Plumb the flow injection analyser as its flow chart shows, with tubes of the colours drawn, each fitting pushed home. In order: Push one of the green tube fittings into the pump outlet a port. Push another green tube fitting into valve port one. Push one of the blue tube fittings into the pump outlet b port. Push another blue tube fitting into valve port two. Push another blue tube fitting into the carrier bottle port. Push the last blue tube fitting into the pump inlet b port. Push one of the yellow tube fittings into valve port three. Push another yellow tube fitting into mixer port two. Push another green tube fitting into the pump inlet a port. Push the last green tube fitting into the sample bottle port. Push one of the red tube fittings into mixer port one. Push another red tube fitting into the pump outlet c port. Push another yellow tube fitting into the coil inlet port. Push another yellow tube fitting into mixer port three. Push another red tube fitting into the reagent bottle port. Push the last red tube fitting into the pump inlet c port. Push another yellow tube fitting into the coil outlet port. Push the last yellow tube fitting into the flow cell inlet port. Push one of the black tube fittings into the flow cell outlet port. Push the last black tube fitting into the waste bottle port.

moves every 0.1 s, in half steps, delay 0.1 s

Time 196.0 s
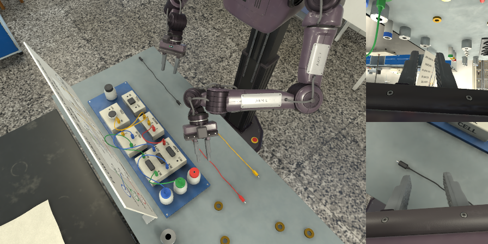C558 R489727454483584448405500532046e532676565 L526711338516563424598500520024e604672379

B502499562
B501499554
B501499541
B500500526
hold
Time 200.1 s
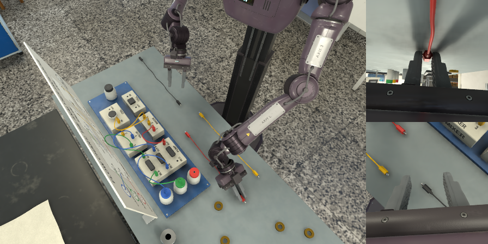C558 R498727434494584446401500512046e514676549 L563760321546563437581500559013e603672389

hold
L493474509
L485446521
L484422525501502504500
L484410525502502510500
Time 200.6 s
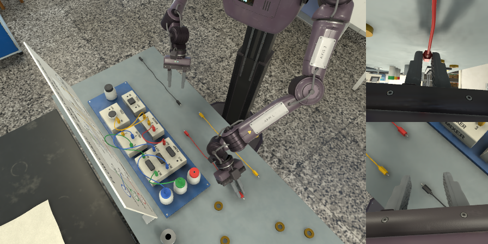C558 R497727434494584446401500512046e514676549 L561752324545564437581501558013e607672388

L486410516506502527500
L489414508512506547500
L494412501513508557500
L496410499513508559500
L496410499513508557500
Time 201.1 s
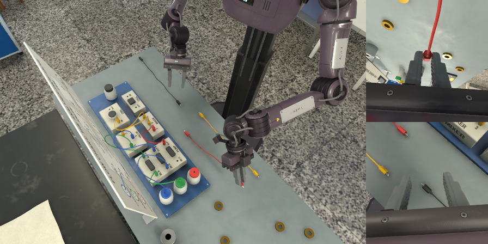C558 R498727434494584446401500512046e514676550 L557728327514580442579526555013e629676391

L492414501511506557500
L485422508511506557500
L477430520513508557500e423550598
L459438545512506551500e402538595
L440446568511504545500e408520582
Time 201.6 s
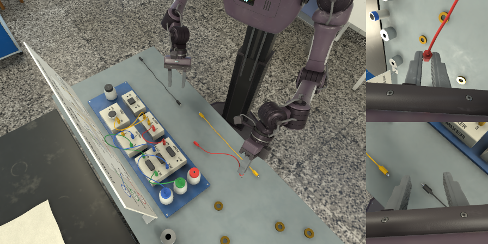C558 R498727434494584446401500512046e514676549 L552706330465581453560558555013e626690414

L426456581508504539500e440510570
R504500497 L421468588508506537500e476508565
R516508473 L420472592508506537500
R529516443 L420472592508506537500
R543522414500498502500 L421474590508506537500
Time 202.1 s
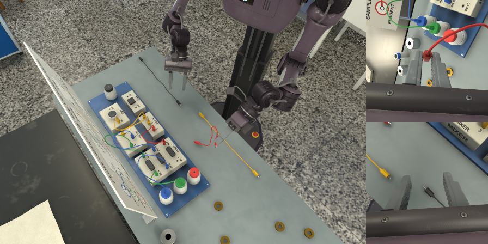C558 R500728430494584446401500512046e514678547 L531696354436567462539571559013e613694434

R551528399 L424472583508506535500e514500550
R550528397500498500500 L438458569506504527500e496498539
R547526403500496500500 L456442552505502519500e483496523
R542522418 L478436530502502512500e475498498
R536518433 L494438511e474500474
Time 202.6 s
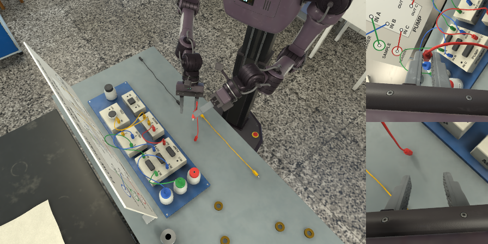C558 R512736403495584446400500509046e512689524 L514685372420550468522575562013e615694445

R528514449 L502450502e471498470
R521508464498498500500 L504464499e476496476
R511502482 L502480502e485498484
L501492504
hold
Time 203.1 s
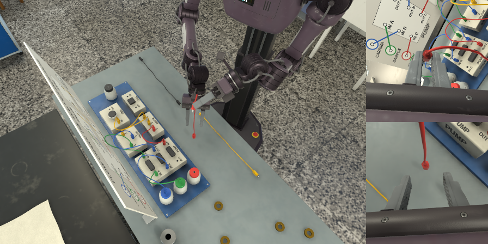C558 R517739392495584446400500508046e511692512 L514675372419550469522575562013e610694440

R503500504
R502500502
hold
hold
hold
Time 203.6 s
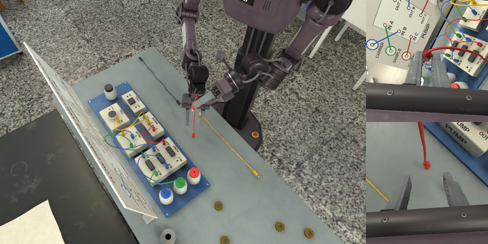C558 R517739393495584446400500508046e511692512 L513675372419550469522575562013e609694440

hold
R500524486
R497546470
R497546470
R500534478
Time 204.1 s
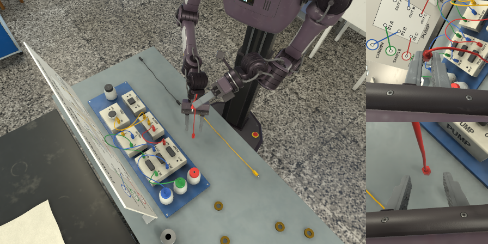C558 R516745388495584446400500508046e510692509 L513675373419550468522575562013e609694440

R500518490
hold
hold
R500498502500500500460
R500498500500502500460
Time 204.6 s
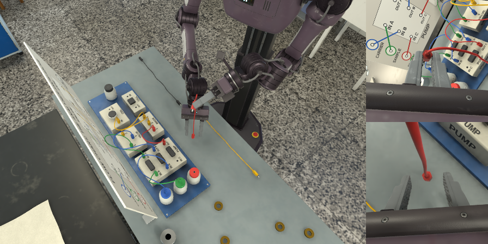C558 R516749386495584446400500508046e510692506 L514675373419550468522575562013e609694440

R500498500500502500460
hold
R502498502500500500465
hold
hold
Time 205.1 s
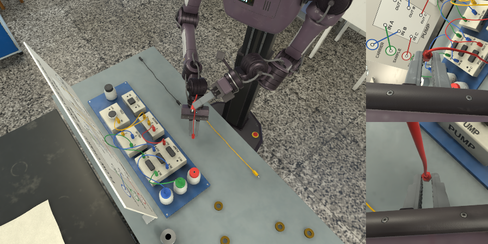C558 R516749386495584446400500509013e511692505 L513675372419550469522575562013e609694440

hold
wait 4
R500470502 L508510487510494498500e488498486
R500436502 L513522469520490497500e477494473
R502408500 L519532454526488496500e471490460
R501390494500498500500 L521540444532484495500e473490444
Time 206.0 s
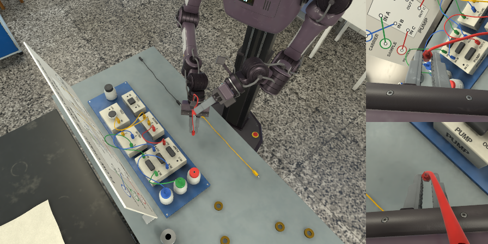C558 R516739386495584446400500509012e511692506 L515678368421554470520569570013e607693437

R492386477500496502500 L526546437538482494500e473486431
R481392455500492502500 L530548432539480494500e485482417
R468414426500482500500 L527548431539480494500e511480405
R461446409500476500500 L527548431539480494500e529476400
R459496407500478500500 L528544435538480494500e532472410
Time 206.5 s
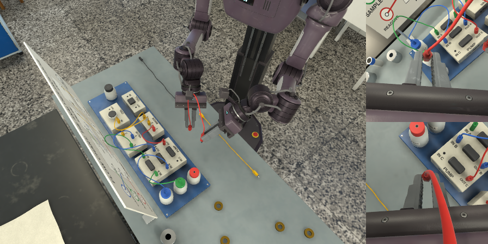C558 R510713374501584445400500499012e525694489 L521691350430567478508539592013e604689418

R455542422498484500500 L523540444536482494500e532468420
R460572452 L519534454530484495500e531468430
R468586479 L516528463526486496500e529468439
R479582495 L515524469522488497500e522468448
R488572498 L514518471518490497500e513470457
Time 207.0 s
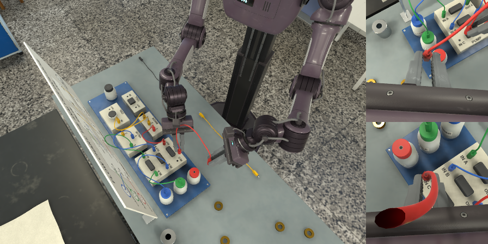C558 R501728357506584445401500489012e517688474 L527702335436576489494509599013e613681397

R492556501 L511514478514494498500e507476468
R496540503 L507510483510496498500e504480477
R499520504500500500500 L503506493
L500500502500498500500
hold
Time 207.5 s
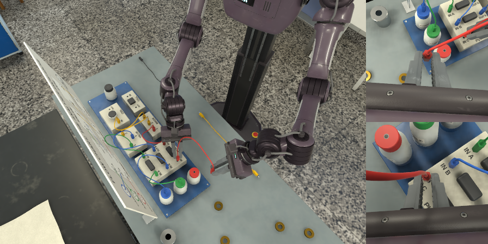C558 R500740357506583445401500489012e514688474 L529706329437578494490500599013e615676390

hold
hold
R498500502
hold
L498498502
hold
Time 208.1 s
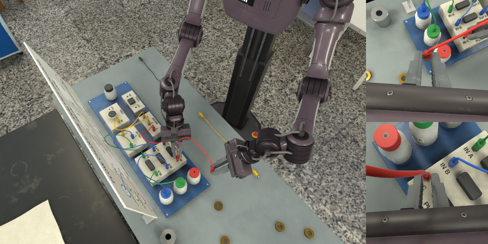C558 R499740357506583445401500489012e514688474 L529706329437578493489500599013e615676390

hold
L501498504
hold
R501502504
R499506504
R499514504
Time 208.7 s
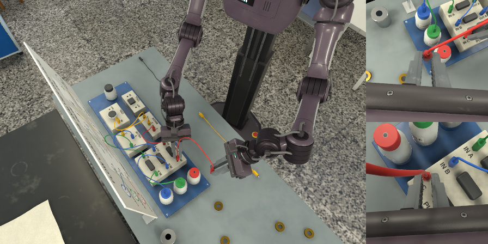C558 R499740357506583445401500489012e514688475 L529706329437578493489500599013e615676390

R499522504
R501526506
R499528508
R500530510
R500528510
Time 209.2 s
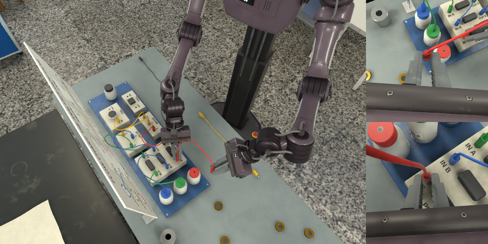C558 R499744357506582443401499489012e513688475 L529706330437577493489500599013e615676390

R501514506
R501504504
R500500502
hold
hold
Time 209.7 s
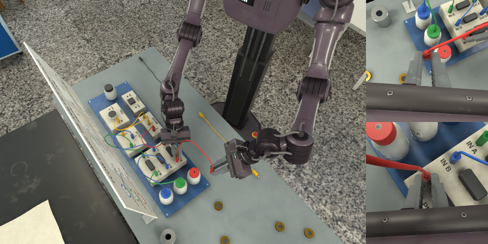C558 R499745357506583445401500489011e513688475 L529706329437578493489500599013e615676390

hold
hold
R501500504500500500510 L499500504
R500500502500500500509 L495502507e505494493
L493502509e509492491
R500498502 L497502507e507494493
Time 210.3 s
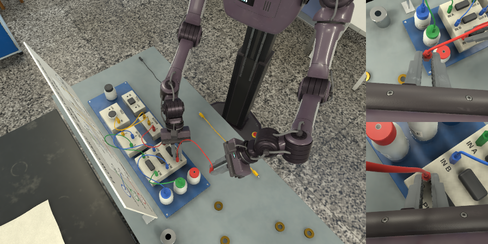C558 R499745357506583445401500489011e513688475 L528706330437578493489500599013e616676390

L495504507
R497494507 L495502507
R497472517 L493502509
R497444529 L495502509
R498416535 L496500511
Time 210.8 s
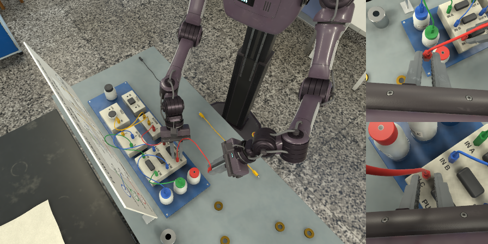C558 R499741359506583445401500489020e513688476 L527708331437578493489500599013e617676390

R498406535 L495500509
R499438520e499498496 L497500507
R501478506e463490494
Re441486497
Re439482498
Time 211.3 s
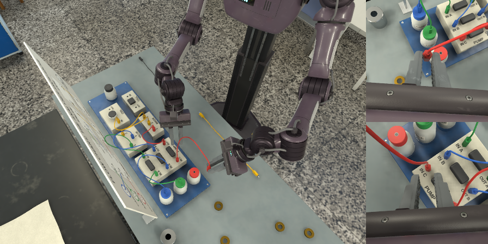C558 R499726364506583445401499489020e513689479 L526708332437578493489500599013e617676390

R499498504e439478498
Re439474496
Re440470493
Re442466491
Re444464491
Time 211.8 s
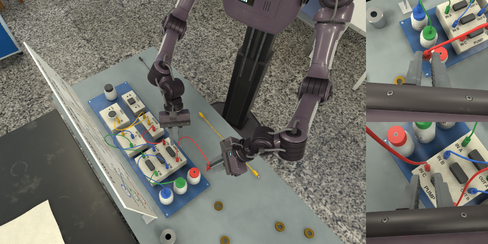C558 R498726364506583445401500489020e496683480 L526708332437578493489500599013e617676390

Re445460489
Re449458488 L500498502
Re453456485
R501474506500500500503e461458484 L497502507
R501426506e473466482 L488510516
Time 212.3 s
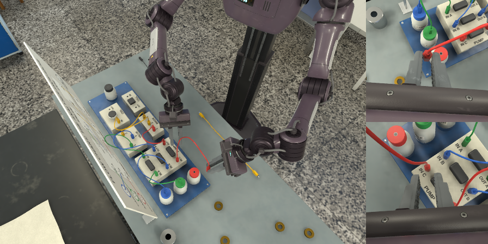C558 R498726364506583445401500489020e482673479 L526708332437578493489500599013e617676390

R507404521 L472526529
R518420548e481484509 L456548543
R523450565e480488526 L455564546
R523476567 L471570531
R522494559 L488564514
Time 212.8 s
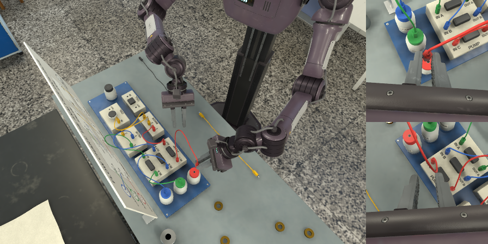C558 R501708373505583445401499489023e475667482 L518719340437578493489500599013e615680396

R519500545 L499552506
R515500528 L502534502
R506500513 L504514499
hold
L502498502
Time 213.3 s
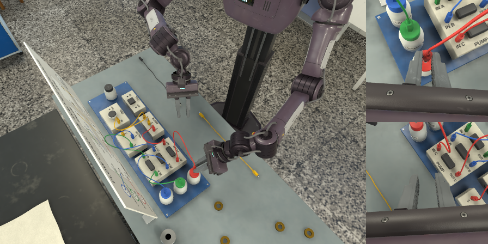C558 R505707383506583445401500489023e473668489 L516731341437578493489500599013e615682399

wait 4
L502496502
hold
L502498502
hold
hold
L502504502
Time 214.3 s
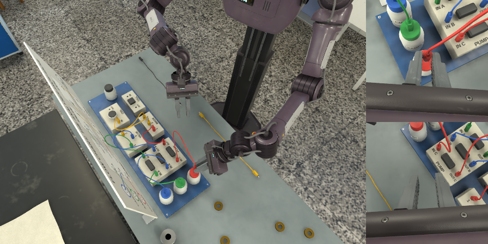C558 R505707383506583445401500489023e473668489 L516730341437578493489500599013e615682398

L502514502
L503522504
L503526504
L505526503
L507530503
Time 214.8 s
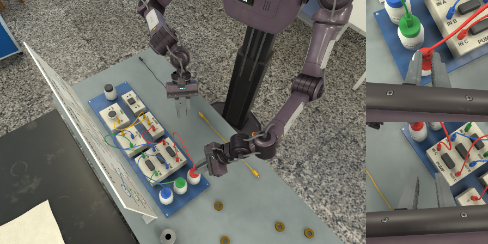C558 R505707383506583445401500489023e473668489 L516734341437577493489500599013e616682399

L507530503
hold
L505512503
L502504502
L502502502
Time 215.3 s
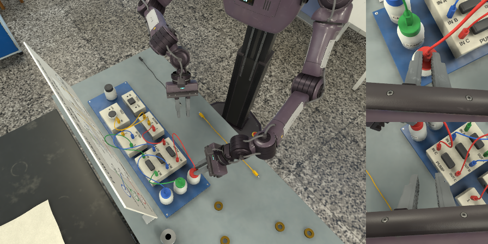C558 R505707383506583445401500489023e473668489 L516736341436576493489500599013e616683399

hold
hold
hold
R501508520502502500523 L502502502500500500510
R501516542502504500500 L502500502500500500508
R500524561500506500500 L502500502500500498500
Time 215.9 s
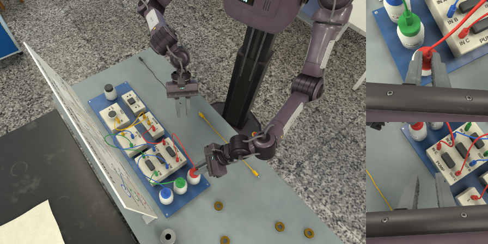C558 R505708385506584445401500490023e473668490 L516736341436577493489500599013e616683399

R500530573500508500500
R501534581500508500500
R500534585500508500500 L505492503
R500534585500508500500 L517470503
R501532579500508500500 L533444505
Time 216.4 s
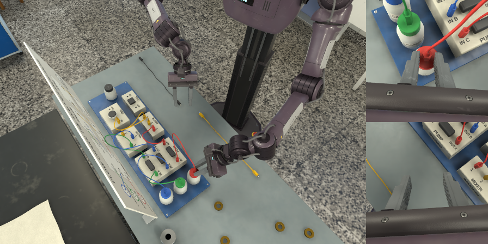C558 R505716404502584445400500497046e471667512 L516736341437577493489500599021e616683399

R503530568500508500500 L539416506
R502526561500506500500 L541400504500502500503
R500520551500504500500 L536398496495506495500
R500518540500504500500 L535410488488510486500e510460446
R501514532500504500500 L547452478473520472500e535440428
